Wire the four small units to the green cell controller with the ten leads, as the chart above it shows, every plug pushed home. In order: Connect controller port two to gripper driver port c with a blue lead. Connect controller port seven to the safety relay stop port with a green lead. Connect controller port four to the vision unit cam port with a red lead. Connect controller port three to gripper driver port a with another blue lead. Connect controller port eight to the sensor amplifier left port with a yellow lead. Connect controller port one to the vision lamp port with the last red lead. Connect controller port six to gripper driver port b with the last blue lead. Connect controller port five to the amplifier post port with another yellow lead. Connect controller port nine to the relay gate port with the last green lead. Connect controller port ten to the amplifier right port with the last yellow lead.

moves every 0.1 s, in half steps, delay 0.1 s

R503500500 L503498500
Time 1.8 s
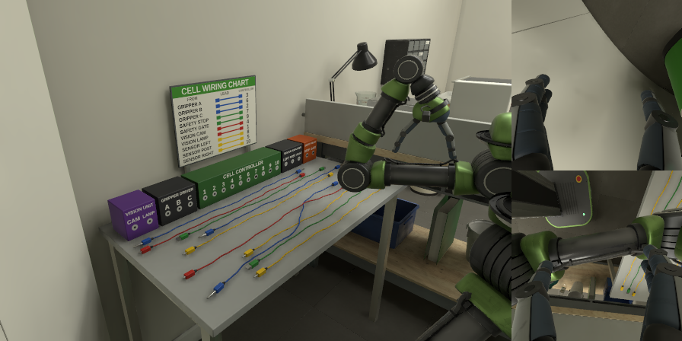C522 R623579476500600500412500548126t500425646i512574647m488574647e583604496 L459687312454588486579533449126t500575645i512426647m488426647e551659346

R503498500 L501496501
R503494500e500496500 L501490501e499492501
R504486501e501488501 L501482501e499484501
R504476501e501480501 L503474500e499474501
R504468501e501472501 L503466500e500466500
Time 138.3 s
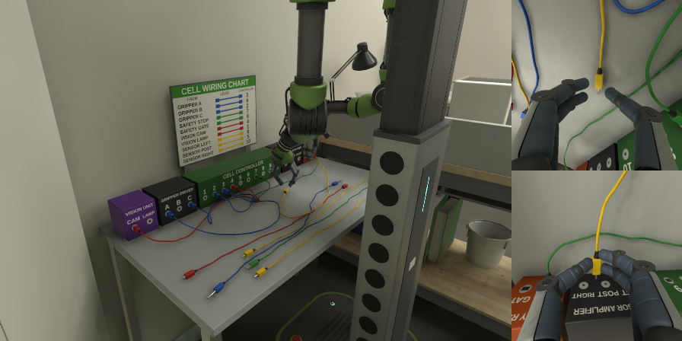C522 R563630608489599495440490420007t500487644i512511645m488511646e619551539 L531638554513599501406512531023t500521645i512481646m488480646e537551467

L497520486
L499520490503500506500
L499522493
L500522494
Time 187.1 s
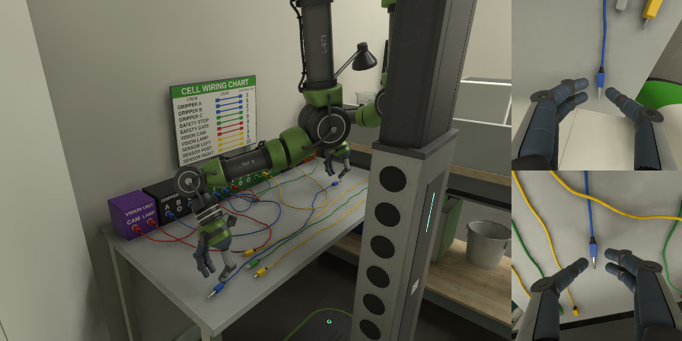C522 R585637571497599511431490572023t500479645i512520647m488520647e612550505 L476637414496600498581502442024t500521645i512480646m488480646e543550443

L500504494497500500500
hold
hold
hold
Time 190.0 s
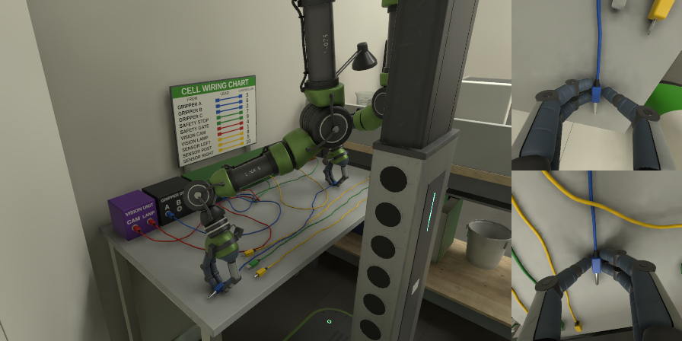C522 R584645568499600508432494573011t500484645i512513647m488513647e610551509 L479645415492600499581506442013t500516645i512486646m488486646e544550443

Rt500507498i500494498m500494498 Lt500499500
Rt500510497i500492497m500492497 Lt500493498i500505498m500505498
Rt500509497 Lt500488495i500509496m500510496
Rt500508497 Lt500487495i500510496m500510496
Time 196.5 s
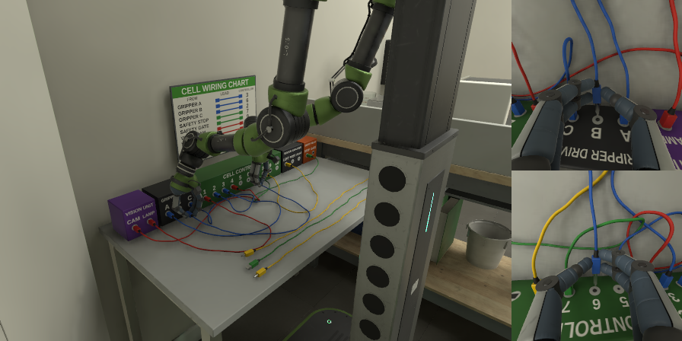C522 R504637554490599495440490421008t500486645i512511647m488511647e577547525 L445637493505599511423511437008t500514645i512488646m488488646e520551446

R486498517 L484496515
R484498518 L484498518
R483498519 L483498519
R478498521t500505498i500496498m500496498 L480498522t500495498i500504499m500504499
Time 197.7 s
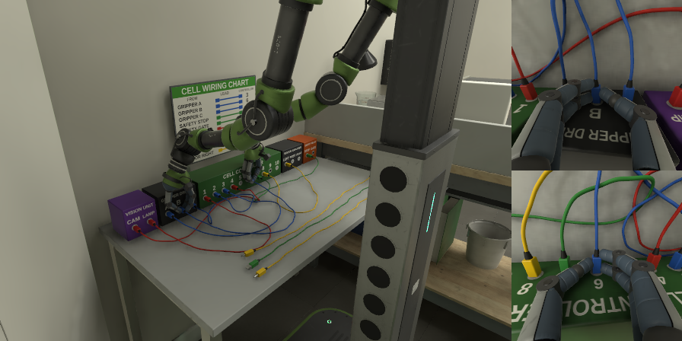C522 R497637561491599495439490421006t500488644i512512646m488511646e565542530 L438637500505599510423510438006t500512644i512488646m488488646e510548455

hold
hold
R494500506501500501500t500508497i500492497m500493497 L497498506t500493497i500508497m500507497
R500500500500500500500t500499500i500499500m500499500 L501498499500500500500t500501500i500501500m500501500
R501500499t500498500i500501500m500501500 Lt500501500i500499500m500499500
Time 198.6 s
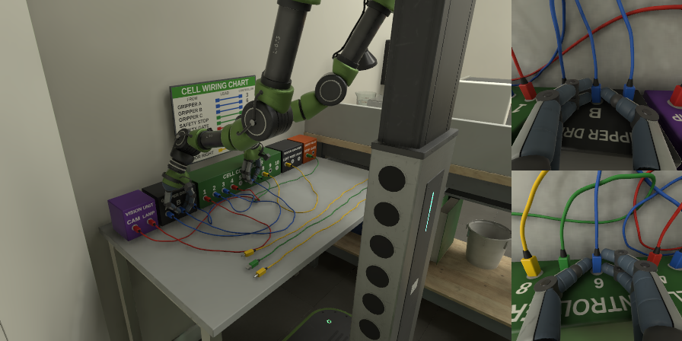C522 R496637562491599495439490422013t500484644i512515647m488513646e566542530 L437637500505599510422510438012t500515644i512484647m488486646e510549454

R530458474500502500500i500504500m500507501 L529458475500498500500t500504501
R554454470501514499500t500498501i500501500m500503501 L543454461500488500500i500499500
R578462472501526499500 L553460451499474501500
R601478489500536497500m500499500 L560476447497462500500
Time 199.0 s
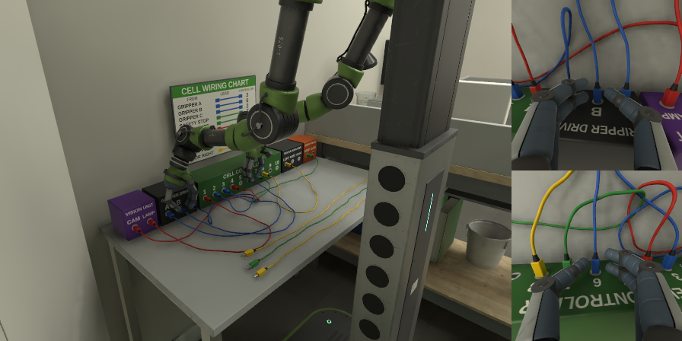C522 R500633559491599495438490422023t500480645i512520646m488520647e573545527 L440632497505599510423510437022t500520645i512480647m488481647e515550450

R617490509500542497500 L562488449497456500500
R628496532500544497500 L560496450497452500500
R635498545500544497500 L562500452497452500500t500501500
R638500551500544497500 L560502450497450500500
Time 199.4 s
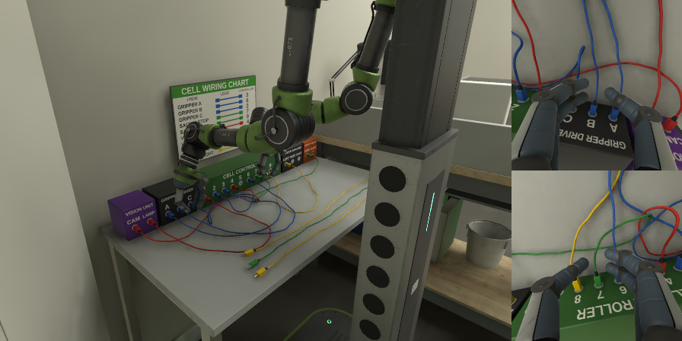C522 R516630558491600498423491437023t500480645i512520646m488520647e587550524 L450629489503599510439509421022t500520645i512481647m488481647e523551443

R639500549500544497500 L560502450497450500500
R641502545500546497500 L562502449497450500500
R642502541501548496500 L562504449496452499500
R642504538501550496500 L562506449496452499500
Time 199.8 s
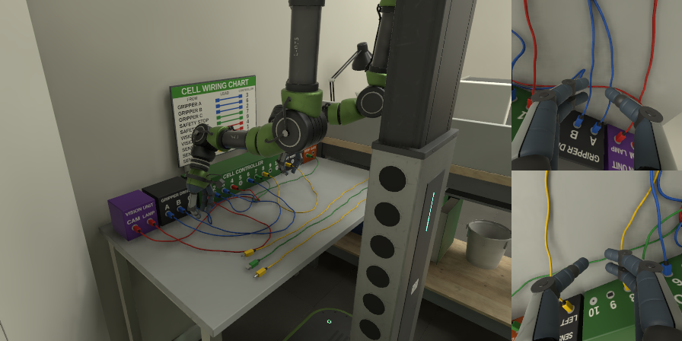C522 R538630567491600499410492458023t500480645i512519646m488520647e601551521 L459630481500600509463508408023t500521645i512481647m488481647e530551438

R641506536501550496500 L559506449496452499500
R639506535501550496500 L559506449497450500500
R641506534501550496500 L560506450497450500500
R642506535501550496500 L560506450497450500500
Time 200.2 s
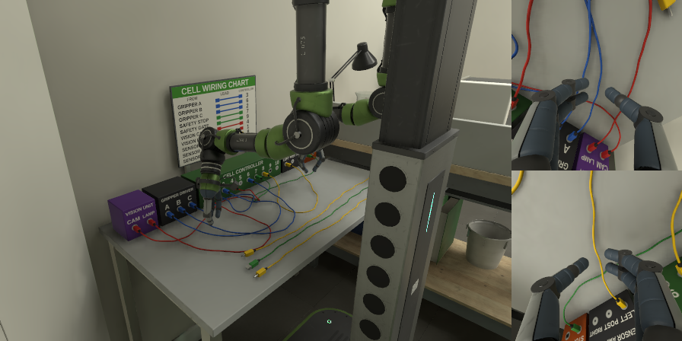C522 R560631573493600501402494484023t500480645i512519646m488520647e610551515 L468631473498600507489506401023t500521645i512481647m488481647e535551433

R642506535501550496500 L562506449497450500500
R641504536501550496500 L560506447497450500500
R642506535503550494500 L560506447497452500500
R642506535503550494500 L562506449496452499500
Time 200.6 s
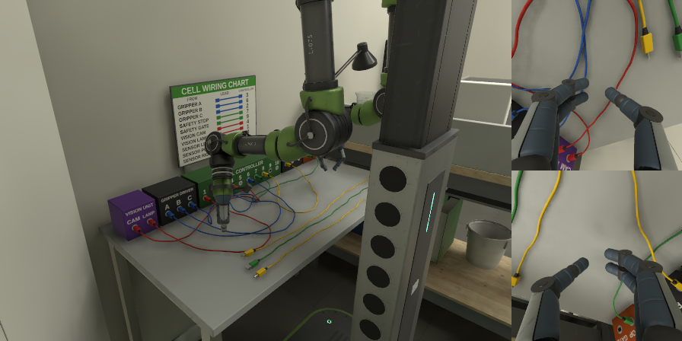C522 R583632579495600503401495511023t500480645i512519646m488520647e611550508 L478632465496600505516505401023t500521645i512481647m488481647e542550429

R642506535503550494500 L560506450497452500500
R641506536501550496500 L560506450497450500500
R641506536500550494500 L559506449497450500500
R635506536500550494500 L557508453497452500500
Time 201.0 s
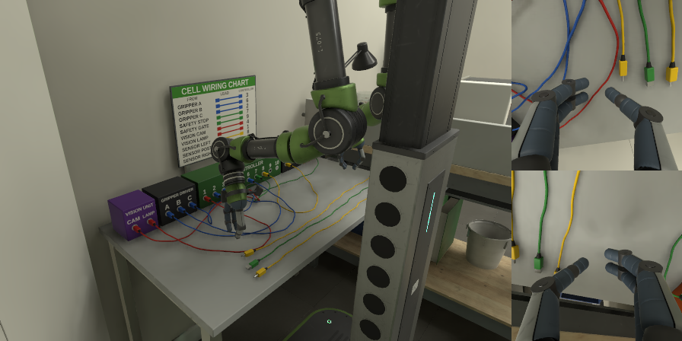C522 R605633584498600505407496538023t500480645i512519646m488520647e607551508 L487633457495600502542504409023t500521645i512481647m488481647e549548425

R625510532500546494500 L552510456497454500500
R594516526501540496500 L539518468497462500500
R563522517501530496500 L526522478497470500500
R531518509501520496500 L512518489499482499500
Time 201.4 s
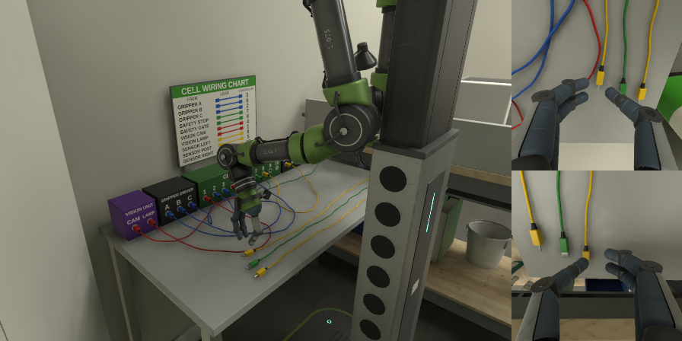C522 R625634589501600505420497560023t500480645i512519646m488520647e604551516 L496634450495600499563503423023t500521645i512481647m488481647e555546423

R513510504500510497500
L500504497
hold
hold
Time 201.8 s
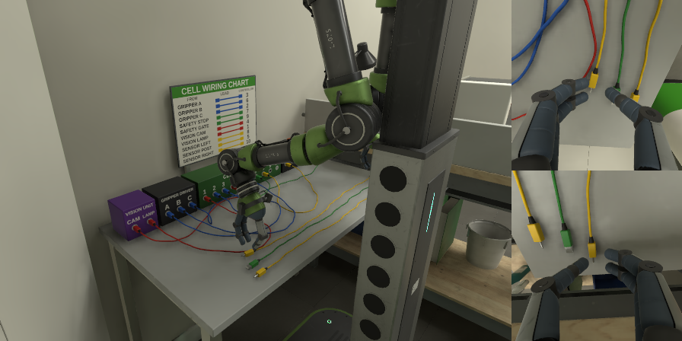C522 R629637591502600505426498567023t500480645i512519646m488520647e605551519 L497637449495600498569502428023t500521645i512481647m488481647e556546424

hold
R501502496 L483504494501506501500
R500506494501500501500 L465508489503512503500
R500510492503500503500 L452512482504518504500
R499510490 L451514478504520504500
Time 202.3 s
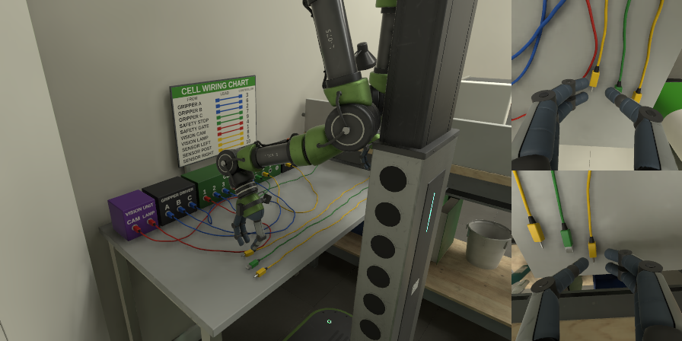C522 R629637590502600505426498567023t500480645i512519646m488520647e605551519 L495637448495600498568502426023t500521645i512481647m488481647e555546425

R499510490503500503500 L457516472504520504500
R499510490503500503500 L464516468504520504500
R500510492503500503500 L482524464503516503500
R500510492503500503500 L501530463i500501500m500501500
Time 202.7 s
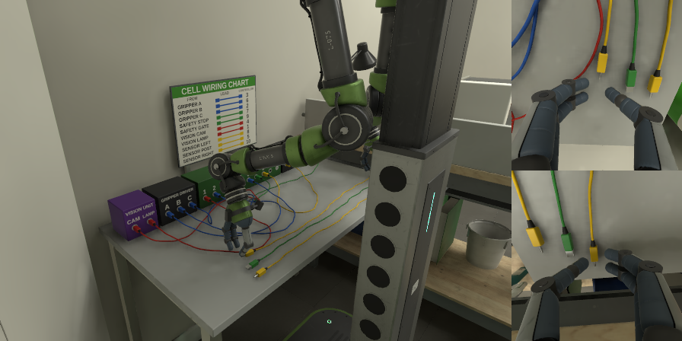C522 R629639589501600506426496567023t500480645i512519646m488520647e604551518 L488640445493600502559506420023t500521645i512481647m488481647e554547430

R500510494 L505528479500506503500t500497499i500504499m500503499
R500510494501500501500 L500522497t500501500i500501500m500501500
R500512494501500501500 L500512517t500497499i500503499m500502499
R500512494 L505506526t500500501i500499500m500499500
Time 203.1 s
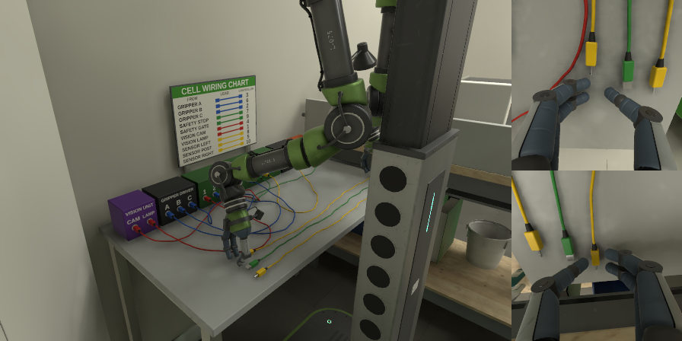C522 R629641588499600507426495567023t500480645i512519646m488520647e604551517 L487644441492600503555507417020t500520645i512483646m488482646e555547431

R500512494501500501500 L521502530
R499512496 L531502529
R500512497 L539502529
R501512499 L542502529
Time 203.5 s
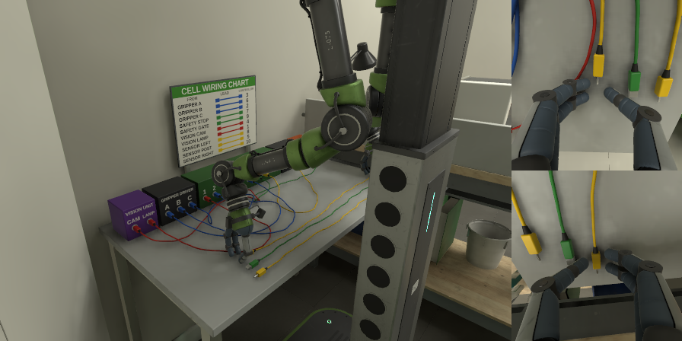C522 R629643588499600508426494567023t500480645i512519646m488520647e604551517 L489645445491600502555507417020t500519645i512482646m488482646e554547428

R500512500 L543502528
R500512500 L538502525
L528502517t500502500
hold
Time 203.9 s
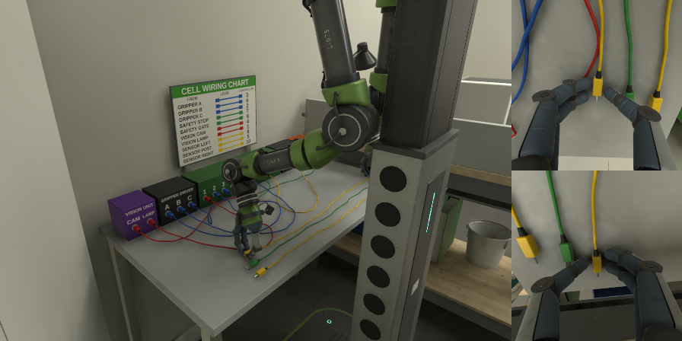C522 R629645588499600508426494567023t500480645i512519646m488520647e604551518 L495645450491600502555507417020t500519645i512482646m488482646e554546423

Lt500502501
R500504500 Lt500502501
Rt500499501
hold
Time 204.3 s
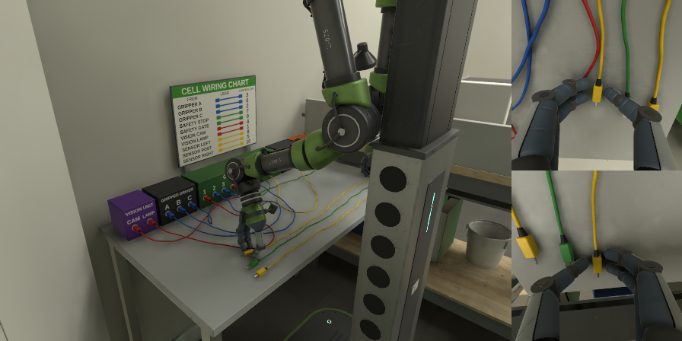C522 R629645587499600508426494567022t500480645i512519646m488520647e604551518 L497645451491600503555507417020t500519645i512482646m488482646e554546422

hold
L501504499500502500500t500503501
R500506500501500501500 L501506499500504500500
Rt500498501 L501506499501506499500
R497506500 L501508499501506499500
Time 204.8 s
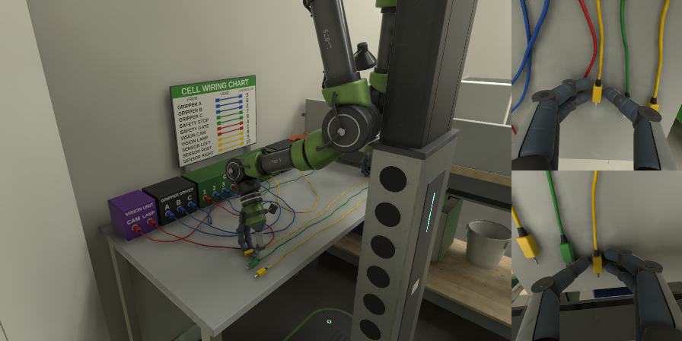C522 R629645587499600508426494567022t500480645i512519646m488520647e604551518 L497645451491600503554507416020t500519645i512482646m488482646e554546422

Rt500504501i500496500m500495500 Lt500497501i500504501m500504501
Li500504500
Rt500505500i500496500m500495500 Lt500496500i500505500m500504500
R497508500t500506500i500495500m500495500 Lt500499500i500502500m500501500
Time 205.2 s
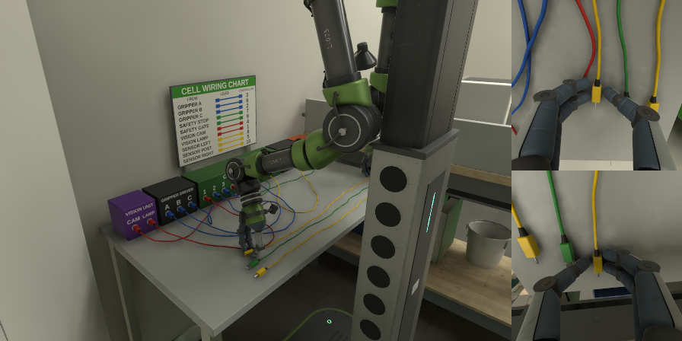C522 R629645587499600508426494567017t500482646i512516646m488516647e604551518 L498645451492600503552507415015t500516645i512483647m488484647e554546422

Rt500501500i500499500m500499500 Lt500495498i500505498m500505498
Rt500505498i500496499m500496498 Lt500490497i500508497m500509497
Rt500510496i500493497m500492497 Lt500484494i500513495m500513495
Rt500512495i500491496m500490496 Lt500486494i500512495m500512495
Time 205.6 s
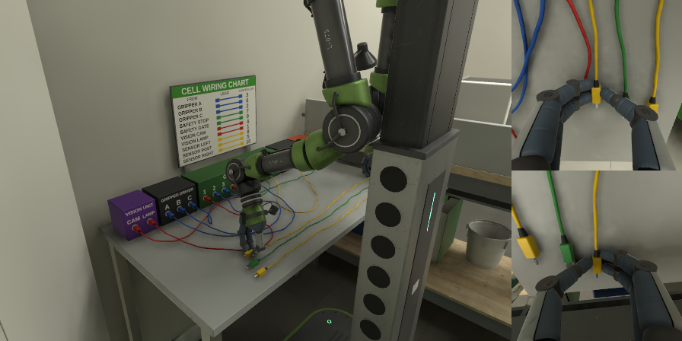C522 R629645587499600508426494567010t500486644i512513646m488513646e604551518 L498645451492600503552506415008t500512644i512487646m488488646e554546422

R499504501t500512495i500491496m500490496
Rt500511496 Lt500488495i500510496m500511496
Ri500491497m500490496
Rt500511496 Lt500489495
Lt500489496m500510496
Li500509497
R499500501 L500500503
